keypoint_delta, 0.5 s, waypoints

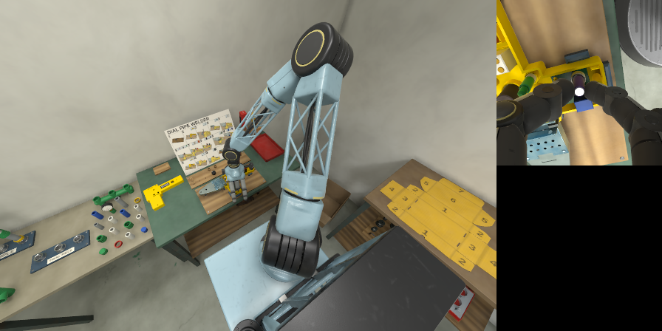R -70 817 528, 1 100 -3, 26 -3 -96, 8, tips 0 -17 176, 30 95 176, 0 15 178, -30 95 177. Base. Camera 875, 0 77 63, 100 0 0

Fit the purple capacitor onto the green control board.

R500508500502499492497499508t500507498i500499500m500491496r500500500 B500500500
